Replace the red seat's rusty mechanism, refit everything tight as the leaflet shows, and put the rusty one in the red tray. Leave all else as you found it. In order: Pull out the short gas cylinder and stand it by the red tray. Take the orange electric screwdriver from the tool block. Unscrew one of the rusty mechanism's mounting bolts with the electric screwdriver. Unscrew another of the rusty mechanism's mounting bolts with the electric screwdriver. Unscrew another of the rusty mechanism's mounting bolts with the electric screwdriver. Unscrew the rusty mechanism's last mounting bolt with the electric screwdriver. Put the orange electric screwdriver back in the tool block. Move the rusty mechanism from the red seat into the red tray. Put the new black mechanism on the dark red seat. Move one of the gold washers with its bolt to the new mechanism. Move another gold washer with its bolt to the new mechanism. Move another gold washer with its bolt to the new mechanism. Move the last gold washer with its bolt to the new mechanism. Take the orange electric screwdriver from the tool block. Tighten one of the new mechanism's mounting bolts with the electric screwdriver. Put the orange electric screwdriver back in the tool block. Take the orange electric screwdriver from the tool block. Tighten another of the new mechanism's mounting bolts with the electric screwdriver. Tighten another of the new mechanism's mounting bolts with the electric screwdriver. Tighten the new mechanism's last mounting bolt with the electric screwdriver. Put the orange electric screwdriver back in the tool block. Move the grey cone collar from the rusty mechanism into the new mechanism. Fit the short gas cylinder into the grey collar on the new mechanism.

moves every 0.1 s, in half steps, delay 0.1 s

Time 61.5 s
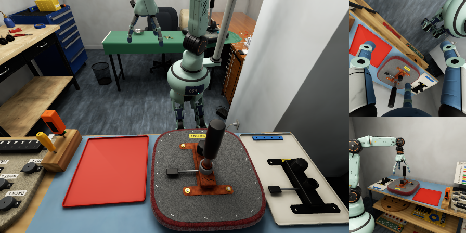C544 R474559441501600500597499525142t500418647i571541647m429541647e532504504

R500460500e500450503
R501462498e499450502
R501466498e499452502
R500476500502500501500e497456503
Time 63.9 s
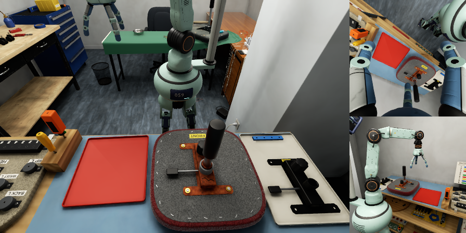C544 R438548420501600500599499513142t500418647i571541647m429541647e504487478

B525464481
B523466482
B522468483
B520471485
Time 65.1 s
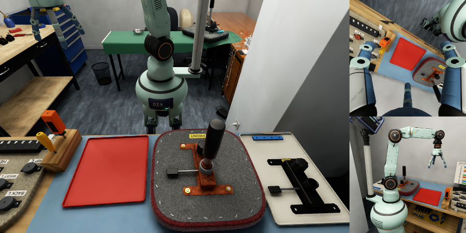C544 R403548405501600500600499502142t500418647i571541647m429541647e474487455

hold
hold
hold
hold
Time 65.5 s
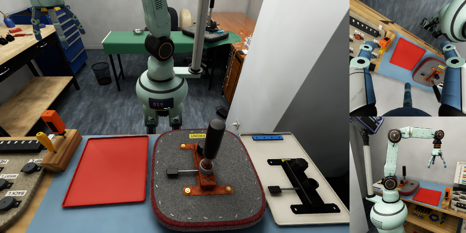C544 R404548405501600500600499502142t500418647i571541647m429541647e475487455

hold
R523504488500502500500t500512500i490494500m510494500
R547508474500506500500
R566510464500508500500t500511499i491495499m509495499
R577514458500508500500t500507499i491495499m509495499
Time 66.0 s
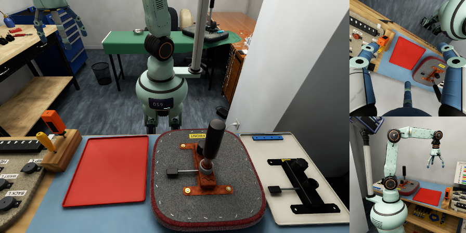C544 R409549402501600500600499500129t500428647i563536647m437536647e477487456

R587516452498508499500t500506500i490495500m510495500
R591516451498510499500t500505500i489494500m510494500
R593516450498510499500t500506500i489494500m511494500
R593516450498510499500t500507500i490494500m510494500
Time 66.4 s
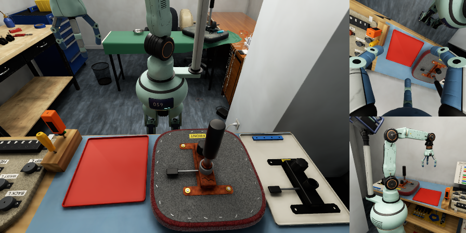C544 R426552393500600500600500494107t500436647i552530647m448530647e482486459

R591516451498510499500t500508500i496497500m504497500
R592516449498510499500t500508500i497498500m503498500
R592516449500510497500t500509500m502499500
R592516449498512496500t500500501i494497499m506497499
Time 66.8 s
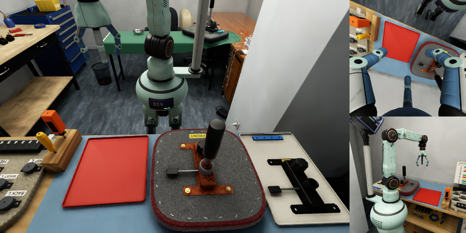C544 R447556382499600500599501486088t500445647i544525647m456525647e483486460

R595518449497512497500t500509499i482490497m518490497
R593518450498510499500t500505500i495497500m505497500
R591516451500510497500t500503500i505503501m495503501
R592516449500510497500t500498500
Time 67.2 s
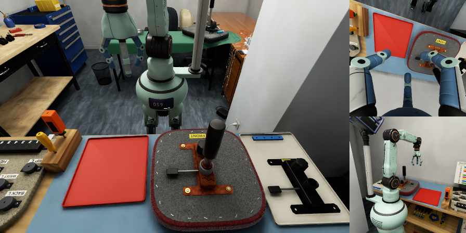C544 R467560371499600500597501478065t500453646i532519645m468519645e482487456

R593516448498510499500
R593518448498510499500
R592518449500510497500
R592518449500510497500
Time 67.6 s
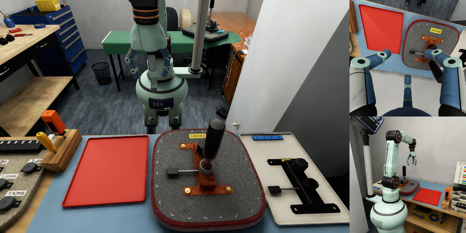C544 R487563360499600500595501470081t500451646i542524647m458524647e484489446

R592516449498510499500
R592516449498510499500
R592518449498510496500
R589518449498510496500
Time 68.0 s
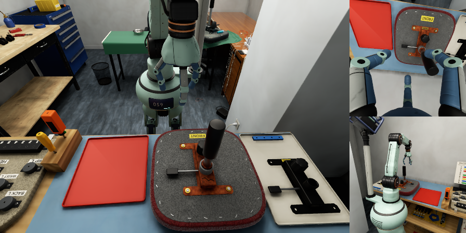C544 R507567349499600501593501463081t500451646i542524647m458524647e489493433

R584516453498510499500
R577514458498508499500
R562512466498506499500
R545510475498506499500
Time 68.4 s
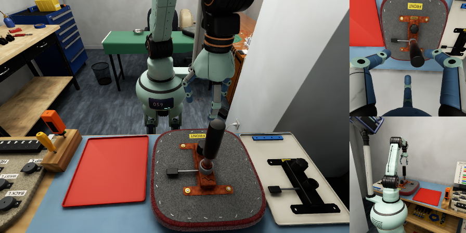C544 R525570339499600500590501456081t500451646i542524647m458524647e497500420

R533506483
R524504486
R512502492500502500500
hold
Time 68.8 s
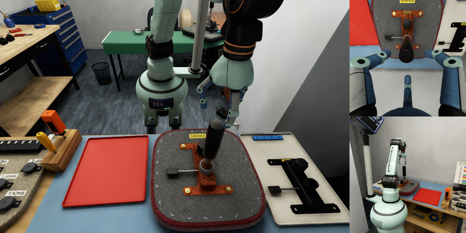C544 R533572334500600500589500454081t500451646i542524647m458524647e502505415

R500500500
hold
R500504500t500505500i496497500m504497500
R493524496
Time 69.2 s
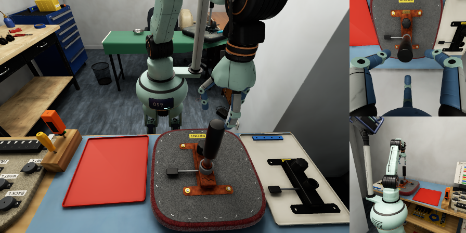C544 R534572334499600500588500453081t500451646i542524647m458524647e502505415

R487546494500498497500t500505500i496497500m504497500
R490564497t500505500i496498500m505498500
R496574499t500505500i496498500m505498500
R500572500t500507499i491495498m509495498
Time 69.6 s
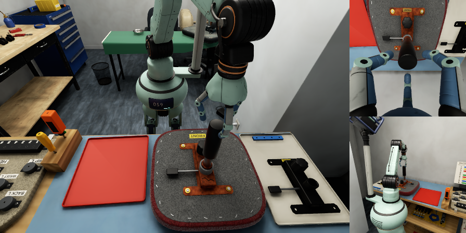C544 R532583333501600500589499454069t500458646i537521647m463521647e501506414

R502562501t500501500i498499500m502499500
R500548500
R500534500
R500518500
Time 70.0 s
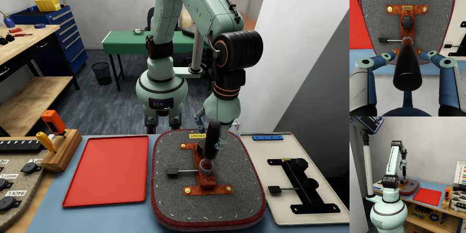C544 R532595333501600500589499454062t500461646i534519647m467519647e502508411

hold
R500500500
hold
Rt500505500i496497500m504497500
hold
Rt500505500i495498500m504497500
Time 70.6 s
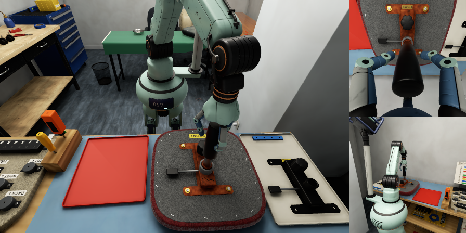C544 R532597333501600500589499454061t500461646i534519647m467519647e502508411

Rt500505500i495498500m505498500
Rt500505500i495498500m505498500
Rt500505500i496497500m505498500
Rt500505500i496497500m500499500
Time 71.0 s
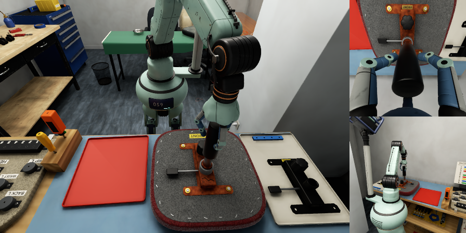C544 R532597333501600500589499454048t500468646i528516647m472516647e502508411

Rt500499500i496497500m499500500
Rt500505498i493496497m508495497
Rt500516494i481489491m522487490
Rt500526489i471483483m533482482
Rt500527487i469482481m534481480
R500496500m533481480
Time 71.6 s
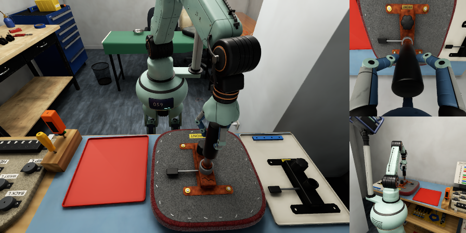C544 R532597333501600500589499454041t500472646i524514646m475515646e502508411

R500484500
R500468500t500525488m532480480
R499458502
R500452503
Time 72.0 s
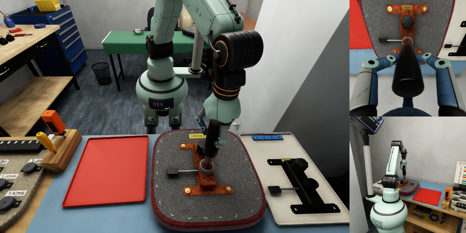C544 R532593333501600500589499454041t500472646i524514646m475515646e502508411

R502450501
R498448499
R481450497
R458454494
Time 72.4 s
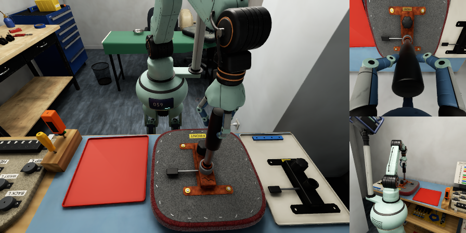C544 R532583333501600500589499454041t500472646i524514646m475515646e501506413

R427476491
R402498486
R392512486
R391512484
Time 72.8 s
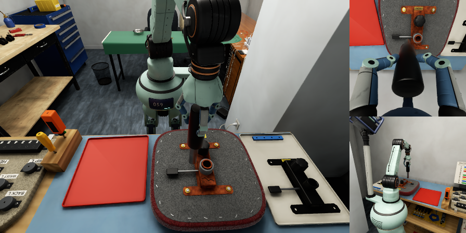C544 R514581331501600500589499454041t500472646i524514646m475515646e495504414

R392512486
R392512486
R391512484
R389510486
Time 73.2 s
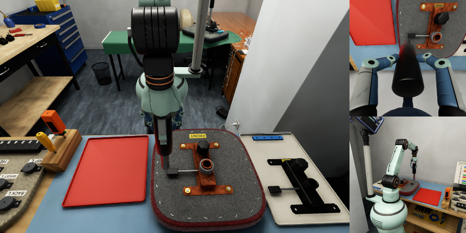C544 R491585327502600500589499454041t500472646i524514646m475515646e487504413

R392510486
R391512484
R391514484i469482481m531479481
R392510486
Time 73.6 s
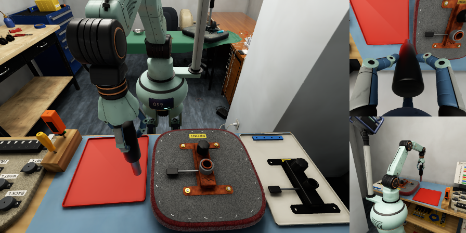C544 R467588324502600500589499454041t500472646i524514646m475515646e478507409

R389510486
R391512484
R391512484
R392512486500500503500
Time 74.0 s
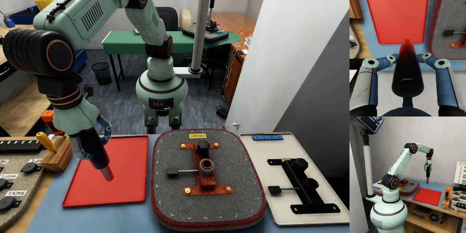C544 R443592320502600500589498454041t500472646i523514646m474515646e467514403

R392512486
R392512486
R393512484
R398520485
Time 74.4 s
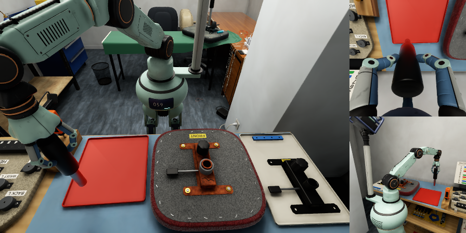C544 R419595317501600501589499454041t500472646i523514646m474515646e455525397

R428542489
R458558494
R486556498
R497544500
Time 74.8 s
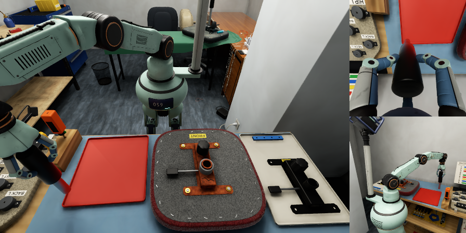C544 R405606315501600501589499454041t500472646i523514646m474514646e445541392

R502522501i471481481m533481480
R502504501
hold
hold
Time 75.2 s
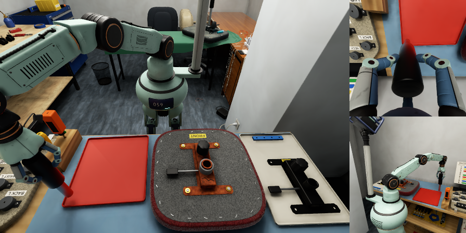C544 R405611315501600500589499454041t500472646i523514646m475515646e445542392

hold
hold
hold
R502492501
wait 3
R499512502
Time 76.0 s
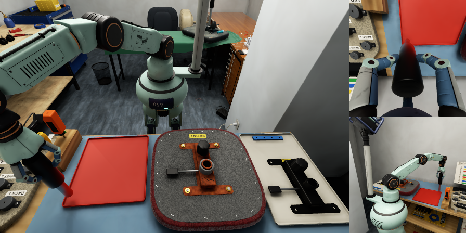C544 R405611315501600500589499454041t500472646i523514646m475515646e445541392

R497528500
R497536500
R497530500
R499522502
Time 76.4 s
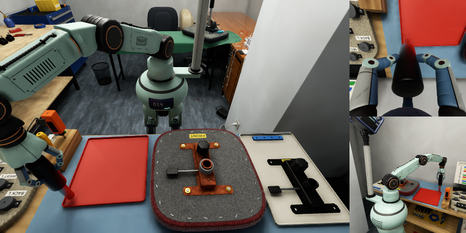C544 R405617315501600500589499454041t500472646i523514646m475515646e444543391

R500512500
R500508500
R500506500
hold
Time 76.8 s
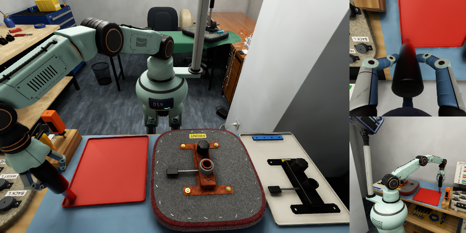C544 R404621315501600500589499454041t500472646i523514646m475515646e444545391

hold
R500508500t500513495i484489492m517489492
Rt500501500i499500500m500500501
Rt500498500i502501500m498501500
Rt500496500i503502500m497502500
Rt500490500i510506500m492505500
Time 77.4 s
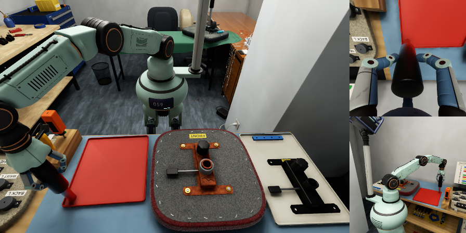C544 R404621315501600500589500454044t500470646i525515646m473516647e444545391

Rt500489500i511506500m491505500
Rt500493500i508504500m494503500
Rt500498500i503501500
hold
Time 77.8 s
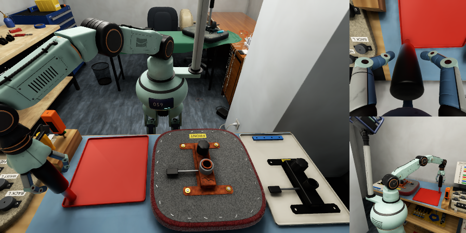C544 R404622315501600500589499454065t500459646i535521646m465520647e444545390

hold
hold
hold
hold
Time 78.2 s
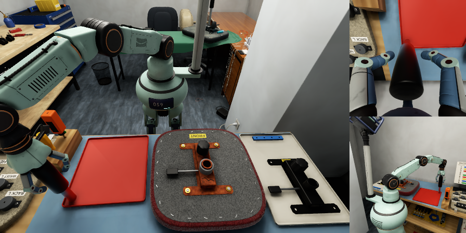C544 R404622315501600500589499454065t500459646i536520646m465520647e444545390

hold
hold
hold
hold
R500472500t500498500i502501500m498501500
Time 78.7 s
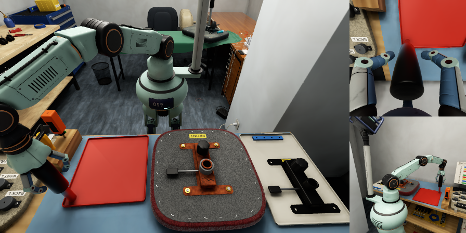C544 R404622315501600500589499454065t500459646i535520646m465520647e444545390

R500440500
R500416500
R499406504500502500500
R492410519498510499500
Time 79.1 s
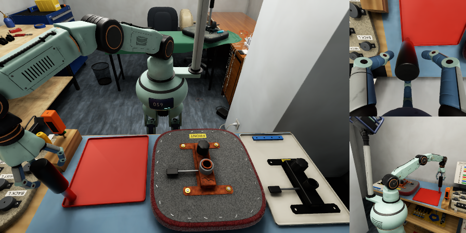C544 R404611315501600500589499454069t500458646i537521646m464521647e444542392

R482418540496516499500
R476444563495524496500
R470470579494532495500
R468484585492534494500
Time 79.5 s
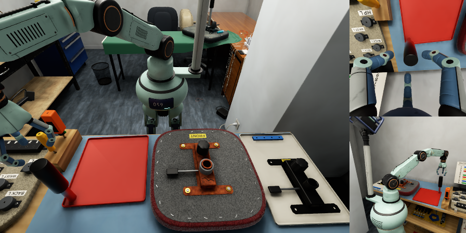C544 R401594323501600497583497444069t500458646i537521646m463521647e445529399

R468486585491534495500
R467488587493534496500
R468488588494536495500
R468490585494534495500
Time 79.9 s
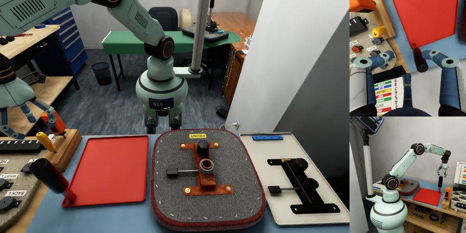C544 R394591341503599490565490425069t500458646i537521646m463521647e445513415

R466490584494534495500
R466488584494534495500
R468488585493534496500
R469490584493534496500
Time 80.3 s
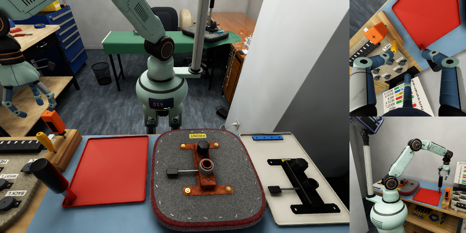C544 R387589360504598483543483411069t500458646i537521646m463521647e446504427

R468490585494534495500
R469490581494532495500
R470490577494532495500
R475492565495528496500
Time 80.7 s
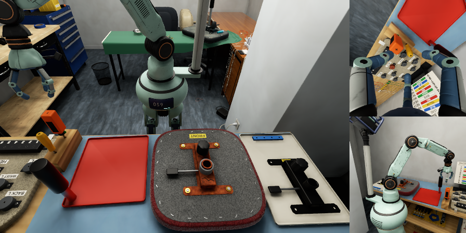C544 R380587378502597476519476405069t500458646i537521646m463521647e448498438

R479494553497522497500
R485496540498514499500
R490496528498510499500
R496498515
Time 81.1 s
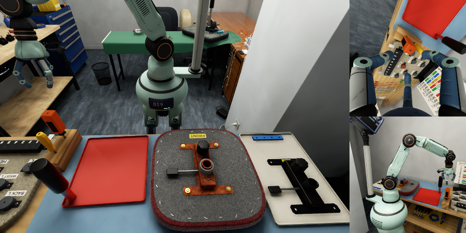C544 R376585390500596473502473404069t500458646i537521646m463521647e449496443

R499500504500502500500
hold
hold
hold
hold
